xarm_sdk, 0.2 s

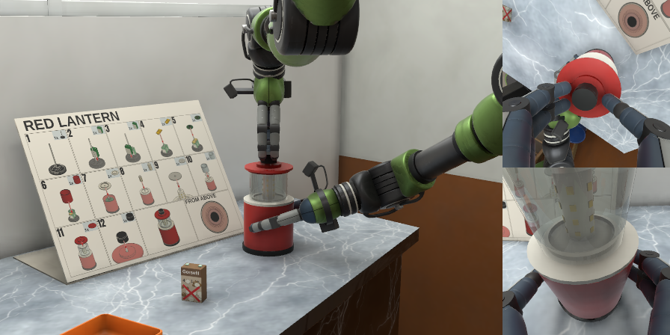R 568 -144 717, 90 19 -38, 21 -98 -1, 88, tips 0 -52 145, 12 53 147, -12 53 147. L 580 -144 851, -12 12 -99, 68 -71 -17, 37, tips 0 28 145, 12 -26 146, -12 -26 146. Base. Camera -336 787 1095, 70 -68 -21, -69 -72 0
right.set_servo_cartesian([568.1, -144.3, 717.0, -178.9, -67.4, 11.0])
right.set_gripper_position(592)
right.move_thumb(0.0, -52.3, 145.5)
right.move_index(11.5, 52.6, 146.6)
right.move_middle(-11.5, 52.6, 146.6)
left.set_servo_cartesian([579.9, -144.0, 850.8, -170.2, 0.1, 44.0])
left.set_gripper_position(249)
left.move_thumb(0.0, 27.8, 145.0)
left.move_index(11.5, -26.3, 146.5)
left.move_middle(-11.5, -26.3, 146.3)
base.move(0.0, 0.0, 0.0)

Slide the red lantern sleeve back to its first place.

right.set_servo_cartesian([568.0, -144.2, 715.9, -178.4, -67.3, 10.5])
right.set_gripper_position(491)
right.move_thumb(0.0, -18.6, 141.5)
right.move_index(11.5, 23.8, 145.1)
right.move_middle(-11.5, 23.7, 145.2)
left.set_servo_cartesian([579.4, -144.2, 850.5, -170.2, 0.0, 44.5])
left.set_gripper_position(239)
left.move_thumb(0.0, 26.3, 145.0)
left.move_index(11.5, -24.3, 146.4)
left.move_middle(-11.5, -24.4, 146.3)
base.move(0.1, -0.2, 0.0)
